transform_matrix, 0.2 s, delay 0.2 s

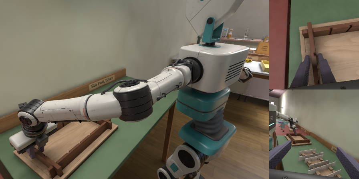R 325 -237 325, 23 97 -7, 97 -23 3, 128. L 285 778 54, 40 16 -90, 38 -93 0, 24. Base. Camera -266 721 538, 70 -56 -44, -61 -79 2
right matrix: -0.014 0.973 0.232 0.325 0.075 -0.230 0.970 -0.237 0.997 0.031 -0.070 0.325; gripper: 0.128
left matrix: 0.837 0.378 0.397 0.285 0.342 -0.926 0.159 0.778 0.427 0.003 -0.904 0.054; gripper: 0.024
base: 0.000 0.000 0.000

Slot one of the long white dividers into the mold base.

left matrix: 0.836 0.378 0.397 0.288 0.343 -0.926 0.159 0.770 0.428 0.003 -0.904 0.099
